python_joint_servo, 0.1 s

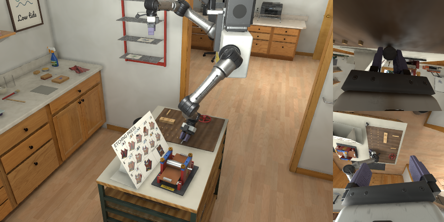R joints 122 21 -99 79 -62 98 -123, 544 -87 699, 0 0 -100, 0 -100 0, 94. L joints 48 27 -126 98 18 -92 -16, 298 229 36, 39 52 -76, -80 60 -1, 28. Torso joints 748. Base. Camera 345 1841 1195, 4 -86 -50, -100 -5 1
right.servo_j([2.124, 0.372, -1.733, 1.381, -1.074, 1.714, -2.139])
right.gripper.move(0.094)
left.servo_j([0.835, 0.469, -2.205, 1.717, 0.308, -1.614, -0.284])
left.gripper.move(0.028)
torso.move(0.748)
base.move(0.000, 0.000, 0.000)

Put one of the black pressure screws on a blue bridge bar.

left.servo_j([0.858, 0.494, -2.202, 1.773, 0.312, -1.635, -0.289])
left.gripper.move(0.000)
